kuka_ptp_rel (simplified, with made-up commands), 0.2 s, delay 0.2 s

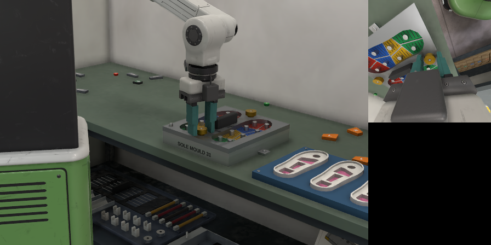R joints 30 71 118 101 -64 -68 20, 363 -367 59, 0 0 -100, -33 94 0, 36. Torso joints 467. Base. Camera -916 -87 531, 93 -17 -33, -18 -98 1

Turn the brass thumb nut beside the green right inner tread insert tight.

GRIP(0.0)
